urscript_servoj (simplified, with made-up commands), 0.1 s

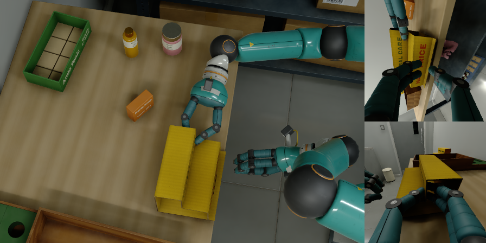R joints 64 33 -18 74 -71 63 -160, 619 -22 892, 14 97 -20, 99 -14 3, 0, tips 0 -7 144, 12 7 146, -12 6 146. L joints 133 22 -118 123 -137 97 -30, 497 25 872, 88 15 -45, -44 -7 -90, 13, tips 0 15 146, 12 -15 147, -12 -14 146. Torso joints 400. Base. Camera 551 533 2180, 7 -42 -91, -98 -17 0
right: servoj([1.1180, 0.5816, -0.3075, 1.2861, -1.2365, 1.0939, -2.7877])
right: rq_move(255)
right: set_thumb([0.000, -0.007, 0.144])
right: set_index([0.012, 0.007, 0.146])
right: set_middle([-0.012, 0.006, 0.146])
left: servoj([2.3247, 0.3863, -2.0676, 2.1504, -2.3837, 1.7002, -0.5199])
left: rq_move(230)
left: set_thumb([0.000, 0.015, 0.146])
left: set_index([0.012, -0.015, 0.147])
left: set_middle([-0.012, -0.014, 0.146])
set_torso([0.400])
set_base([0.000, 0.000, 0.0000])

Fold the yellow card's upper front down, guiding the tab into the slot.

right: servoj([1.1338, 0.5680, -0.3090, 1.2343, -1.2321, 1.1051, -2.8169])
right: rq_move(254)
right: set_thumb([0.000, 0.019, 0.129])
right: set_index([0.012, -0.023, 0.127])
right: set_middle([-0.012, -0.018, 0.133])
left: servoj([2.3726, 0.4476, -2.0209, 2.1694, -2.3219, 1.6449, -0.5878])
left: rq_move(231)
left: set_index([0.012, -0.014, 0.146])
set_base([0.000, 0.000, -0.0001])
